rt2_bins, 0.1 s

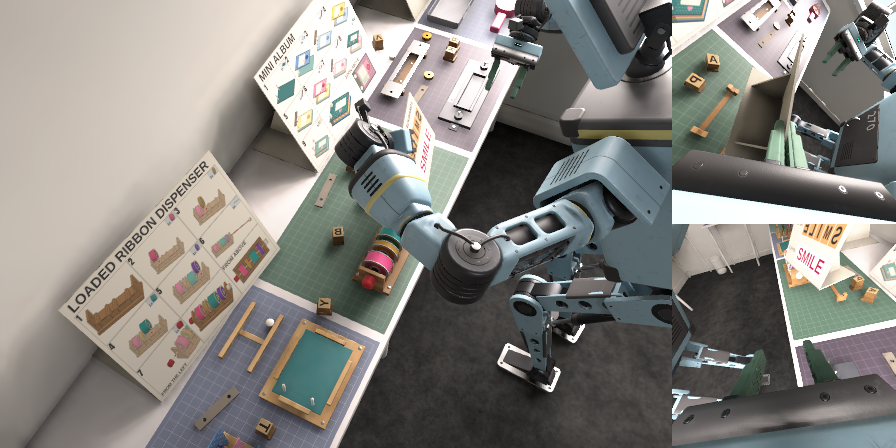R 402 -64 150, -11 82 -57, 99 14 0, 52. L 479 274 216, -10 -74 -67, -80 -34 49, 3. Base. Camera 104 1071 1235, 32 -45 -84, -83 -56 -1

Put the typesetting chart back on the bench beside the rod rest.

0 128 128 128 128 128 128 133 132 112 124 128 128 116 254 128 128 128
